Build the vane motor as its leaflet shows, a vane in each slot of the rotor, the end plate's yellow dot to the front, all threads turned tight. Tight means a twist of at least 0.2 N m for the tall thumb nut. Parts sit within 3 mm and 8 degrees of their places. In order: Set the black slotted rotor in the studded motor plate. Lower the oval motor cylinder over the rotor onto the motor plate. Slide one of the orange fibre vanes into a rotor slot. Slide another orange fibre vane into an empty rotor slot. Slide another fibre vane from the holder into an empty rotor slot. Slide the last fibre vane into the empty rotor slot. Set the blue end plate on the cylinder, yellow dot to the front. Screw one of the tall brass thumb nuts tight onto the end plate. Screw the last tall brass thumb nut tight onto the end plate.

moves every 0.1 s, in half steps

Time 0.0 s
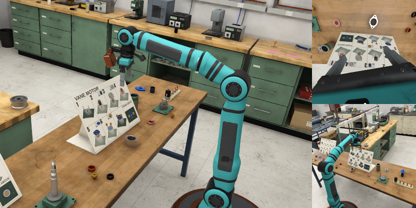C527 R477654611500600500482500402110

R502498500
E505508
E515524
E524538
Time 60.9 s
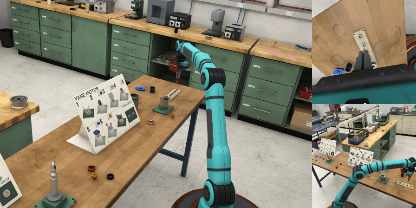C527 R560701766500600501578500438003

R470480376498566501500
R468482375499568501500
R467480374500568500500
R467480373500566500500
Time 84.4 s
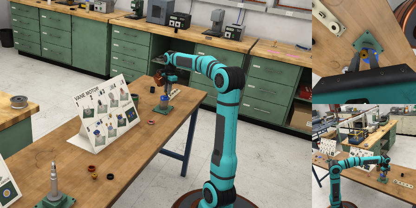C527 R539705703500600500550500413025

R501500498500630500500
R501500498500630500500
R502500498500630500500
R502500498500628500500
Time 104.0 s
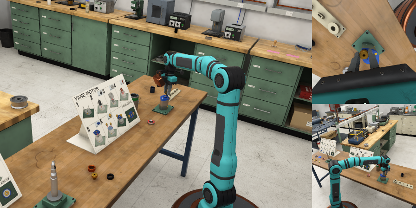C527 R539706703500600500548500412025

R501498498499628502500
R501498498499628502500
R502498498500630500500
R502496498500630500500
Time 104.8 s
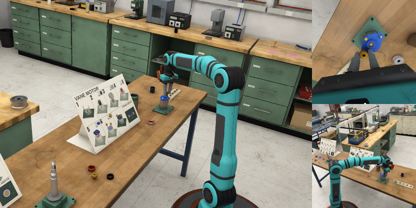C527 R539706703500600500409500458025

R502496497500628500500
R501496496500628500500
R501496496500628500500
R502496498500628500500
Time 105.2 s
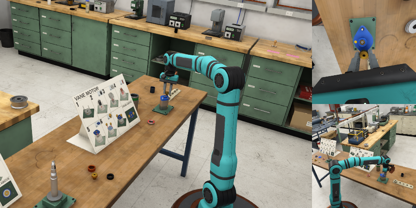C527 R539706703500600500407500537025

R501496498500628500500
R501496497500630500500
R500496497500630500500
R500496497500628500500
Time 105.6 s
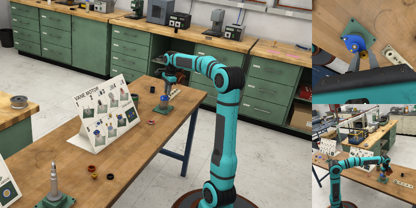C527 R539706703500600500464500593025

R501496498500628500500
R501496498500628500500
R500496498500628500500
R500496498500624500500
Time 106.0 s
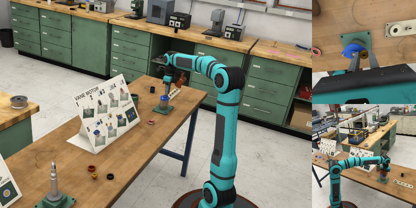C527 R539706703500600500543500590025

R501496497500610500500
R501496497500588500500
R500496497500552500500
hold
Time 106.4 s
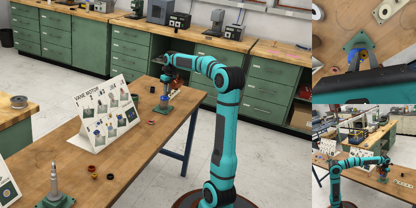C527 R539706703500600500580500559025

hold
R501496498
hold
R501496498500490500510
R501496498500466500500
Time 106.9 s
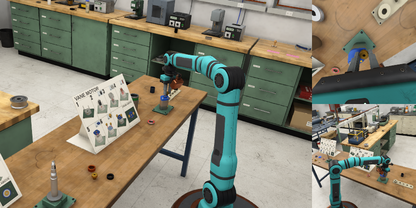C527 R539706703500600500580500560034

R501496498500436500500
R501496498500406500500
R501496499501386501500
R501498497501376502500
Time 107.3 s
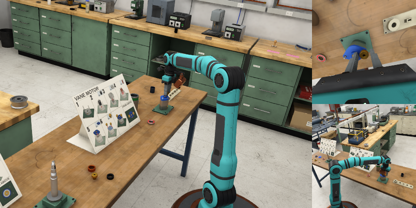C527 R539706703500600500540500592035

R501498497502374499500
R502498498502374500500
R502496498502374500500
R502496498500374500500
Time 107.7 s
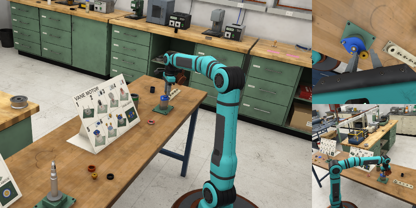C527 R539706703500600500462500592035

R502496496500374500500
R501498498500374500500
R501498499500374500500
R502498499500374500500
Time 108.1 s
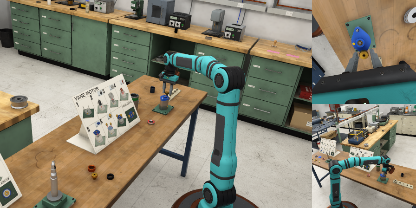C527 R539706703500600500407500537035

R501498497501374502500
R502496498502374502500
R502496496502374500500
R503496497500374500500
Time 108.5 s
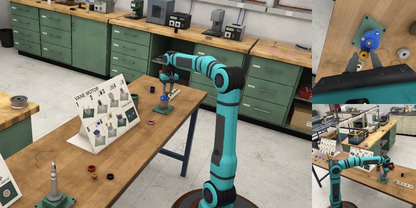C527 R539706703500600500409500459035

R501498498500372500500
R501498498500374500500
R501498499500374500500
R502496499500380500500
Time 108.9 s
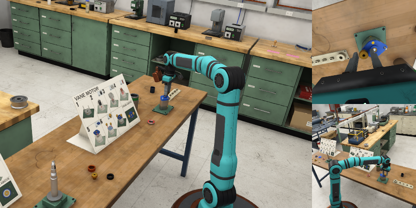C527 R539706703500600500458500409035

R502496499500394500500
R502496498500430500465
R502498496500492500500
R502498498500552500500
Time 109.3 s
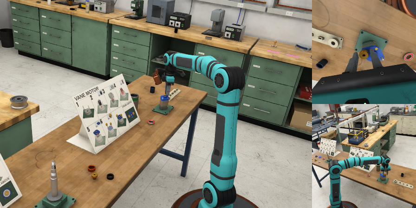C527 R539706703500600500513500401035

R502498498500598502500
R502496498500620502500
R502496498500628500500
R501496497500630500500
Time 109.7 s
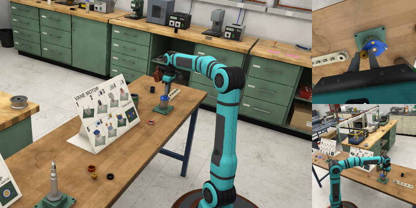C527 R539706703500600500447500415025

R501496497500632500500
R500496497500632500500
R501496498500630500500
R501496498500630500500
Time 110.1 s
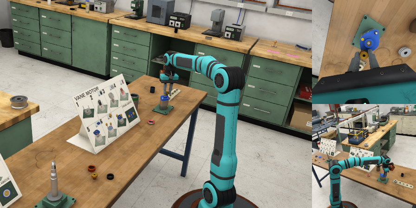C527 R539706703500600500402500482025

R500496498500632500500
R502496498500632500500
R501496498500632500500
R501496497500630500500
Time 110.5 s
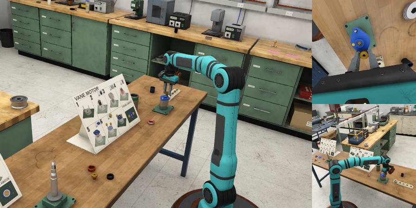C527 R539706703500600500420500561025

R502496499500620500500
R501496498500604500500
R501496498500570500500
R501496498500536500500
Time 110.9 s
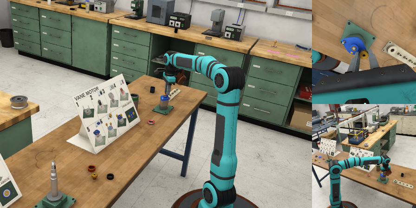C527 R539706703500600500473500596025

hold
hold
hold
R502498498500510500500
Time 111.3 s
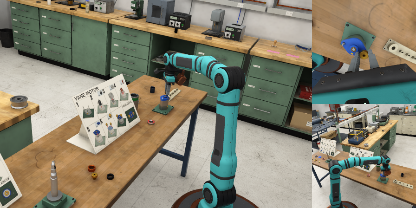C527 R539706703500600500478500598025

R502498498500518500500
R502498498500526500500
R500496498500526500500
R500496498500518500500
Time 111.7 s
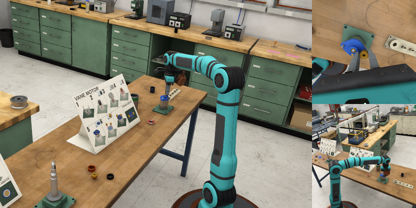C527 R539706703500600500492500600025

hold
hold
hold
R502496498502502500515
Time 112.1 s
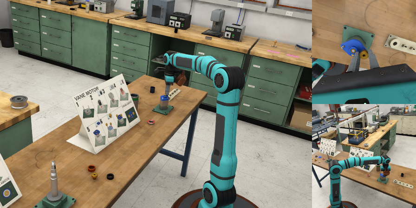C527 R539706703500600500494500600027

hold
hold
hold
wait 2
R502490498
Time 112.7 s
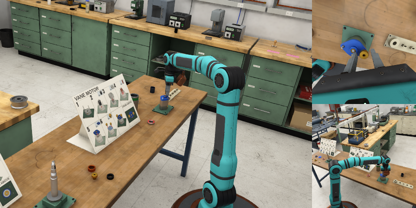C527 R539706703500600500494500600040

R502478496
R500456496
R499442490500498500500
R490446471500490500500
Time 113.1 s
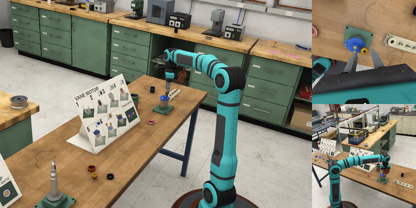C527 R539699703500600500494500600040

R481462449500482500500
R468480421500470500500
R459494401500462500500
R453504387500458500500
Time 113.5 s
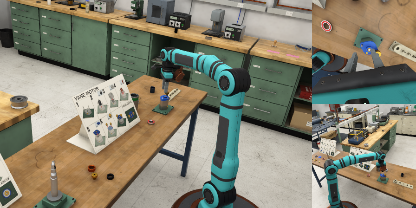C527 R532696688500600501474500597040

R451506382500456502504
R450506383499456502500
R450506383499456502500
R451506382500456500500
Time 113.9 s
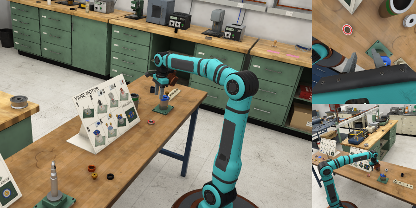C527 R523697667500600501449499586044

R451506382498456499500
R450506382497456501500
R451506383499456502500
R452506381499456502500
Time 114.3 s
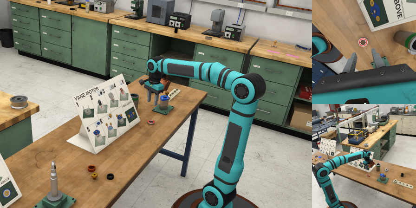C527 R514699646500600501427500568044

R452506381499456501500
R450508382498456501500
R450506383498456501500
R450506382500456500500
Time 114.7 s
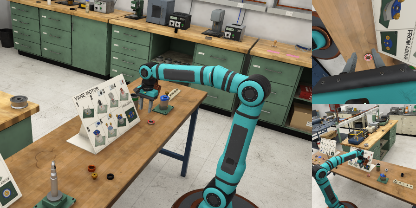C527 R505701624500600501411500545044

R451506381498456501500
R450506382498456501500
R449506382498456501500
R450508381498456501500
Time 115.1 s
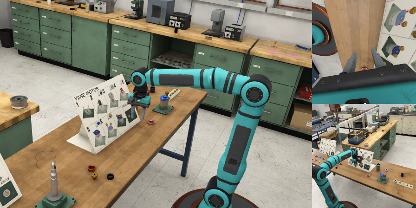C527 R495702603501600501402500518044

R449508382498456500500
R450508382498456502500
R451506384498456502500
R451506382498456502500
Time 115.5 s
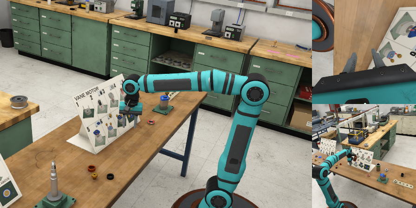C527 R486704582500600501400500490044

R449508383498456500500
R449508382498456500500
R448508383500456500500
R449506384499456502500
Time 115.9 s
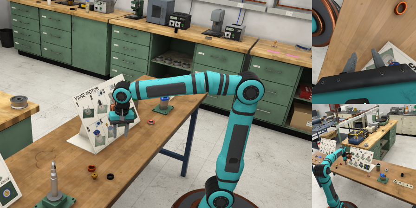C527 R477706560500600501407501463044

R449506382497456501500
R449506383497456501500
R448508384498456499500
R450508384498456499500
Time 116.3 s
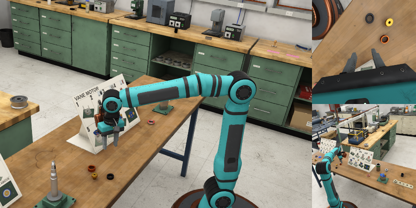C527 R467707539500600501421501438044

R449508384497456500500
R450506388499458502500
R454508398499462501500
R466514420499470501500
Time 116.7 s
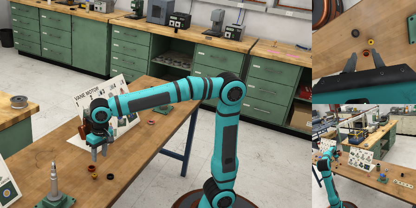C527 R459709519500600501440501420044

R478526446498480501500
R488544474498490501500
R496558491
R498554501
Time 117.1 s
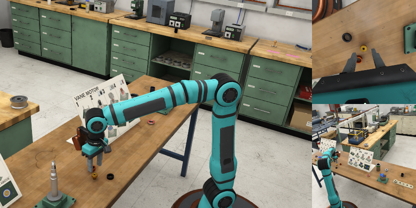C527 R456718514500600501445500416044

R502536503
R502516503
hold
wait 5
R502498503
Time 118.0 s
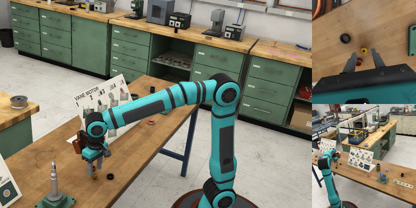C527 R456721514500600500445500416044

R503498505
hold
hold
hold
R501504502
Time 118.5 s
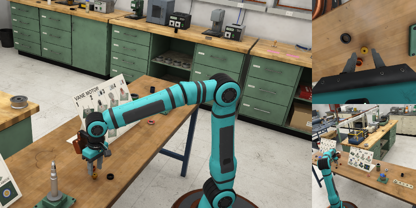C527 R457722515500600500445500416044

R501510502
R501522502
R502530499
R502530499
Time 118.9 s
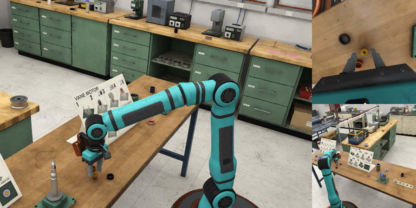C527 R456725515500600500445500416044

R502522499
R501510502
hold
hold
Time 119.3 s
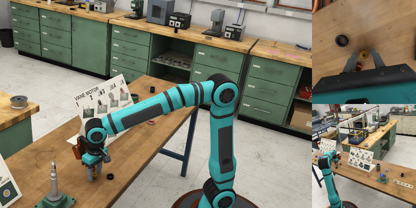C527 R456729515500600500445500416044

R503496501500500500460
R503496501500500500460
R501496502500500500460
R501498502500500500475
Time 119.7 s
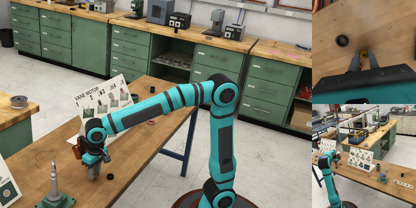C527 R456729515500600500445500416025

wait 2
R504490502
R504478502
R503452501
R501428502
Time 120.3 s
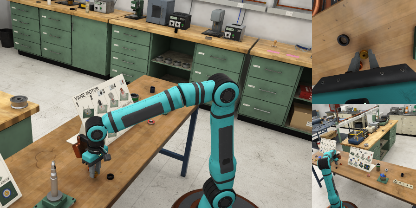C527 R456725515500600500445500416025

R502410503500498500500
R505410511500496500500
R514430529500488500500
R525454553500478500500
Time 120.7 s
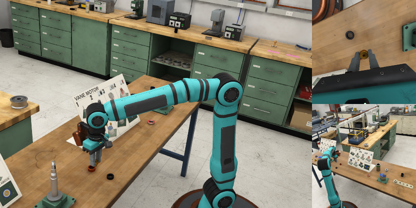C527 R457710516500600501448500415025

R536474581500468500500
R545482601500460500500
R551486613500456500500
R553488617500452500500
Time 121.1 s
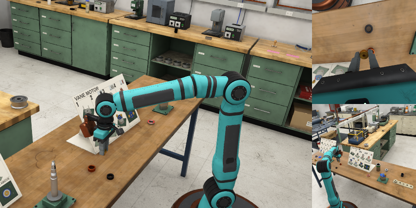C527 R464707533500600500469500405025

R551488616500452500500
R551488615500452500500
R553488615502452500500
R553488618502452500500
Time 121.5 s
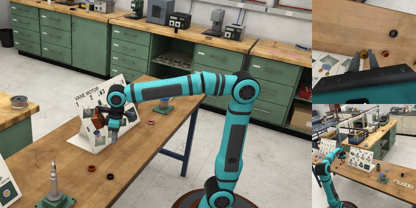C527 R473705554500600499499499400025

R553486617502452500500
R552486618502454500500
R552486617502454500500
R552488616502452500500
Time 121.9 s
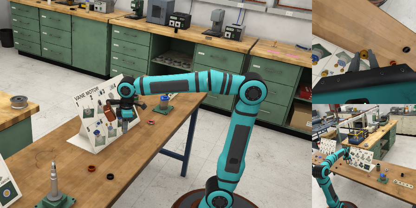C527 R483703576499600500529500404025

R551488615500452500500
R552488616501452498500
R550488617503452499500
R551488617503452499500
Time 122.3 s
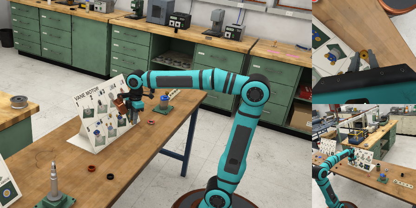C527 R492701597500600499556499417025

R552486615503452499500
R553486617501452498500
R552488617501452499500
R550488617500454500500
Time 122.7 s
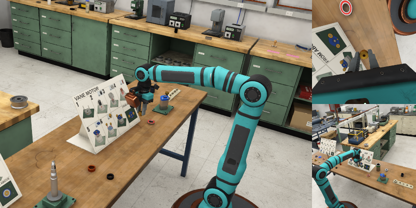C527 R501699618500600499579500438025

R551488617503454500500
R552488617503452501500
R552488615502452499500
R551488618502452499500
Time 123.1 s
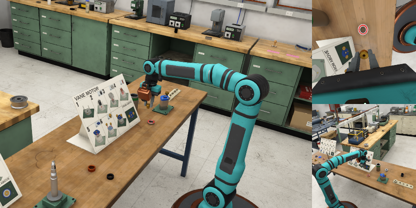C527 R511698639499600499594501465025

R551488618502454499500
R551488616502454499500
R551488616502452500500
R550486616502452500500
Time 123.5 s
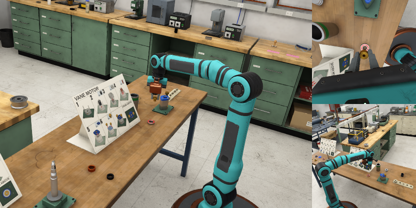C527 R520696661499600499600501494025

R551488615502452498500
R550488613502454498500
R544490603502458498500
R538496588502464500500
